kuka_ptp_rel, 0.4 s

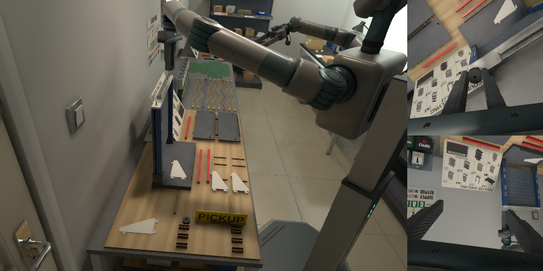R joints 94 59 -85 93 -50 46 145, 714 -222 500, 38 80 -47, -87 48 13, 126. L joints 110 34 -105 58 105 -96 42, 751 360 455, 0 0 -100, -34 94 0, 27. Torso joints 780. Base. Camera -261 1096 861, 61 -60 -53, -67 -74 7

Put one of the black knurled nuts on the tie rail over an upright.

L: PTP_REL {A1 0.05, A2 0.27, A3 0.03, A4 0.28, A5 -0.05, A6 -0.03, A7 0.01}
L: GRIP(16.7)
